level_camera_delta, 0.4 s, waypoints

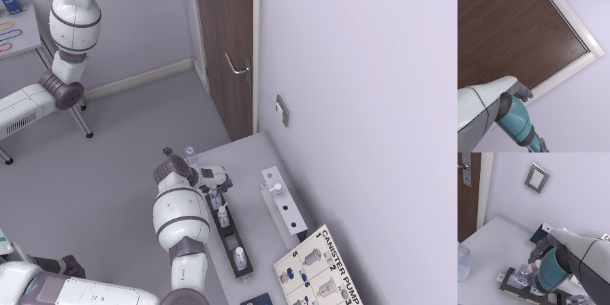R -116 1304 633, -1 100 1, 97 1 26, 18, tips 21 39 152, 33 77 154, 8 76 153. L -185 689 975, 86 1 -52, -52 2 -86, 119, tips 21 14 152, 30 -130 154, 6 -130 154. Camera 1458, -4 86 51, 100 5 0

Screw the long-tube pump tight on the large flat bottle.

R498502502497601500485t504521493i498489496m500492497 L500499501500500500500t500500500
